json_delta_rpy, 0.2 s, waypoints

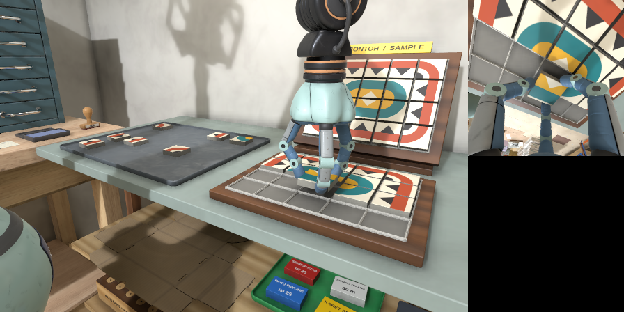R 370 -342 48, 1 -1 -100, -2 -100 1, 48, tips 0 -28 145, 30 17 146, -30 17 146. Base. Camera -68 -480 229, 78 54 -31, 56 -83 -1

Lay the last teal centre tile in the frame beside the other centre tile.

{"arm": {"position": {"x": 0.0, "y": 0.0, "z": -8.1}, "rotation": {"roll": 0.1, "pitch": 0.4, "yaw": -0.4}, "grip": 0.23, "thumb": {"thumb_x": 0.0, "thumb_y": 13.4, "thumb_z": -5.0}, "index": {"index_x": -26.4, "index_y": -10.7, "index_z": -11.0}, "middle": {"middle_x": 27.0, "middle_y": -10.8, "middle_z": -11.1}}, "base": {"forward": -0.1, "left": 0.0, "turn_left": 0.0}}
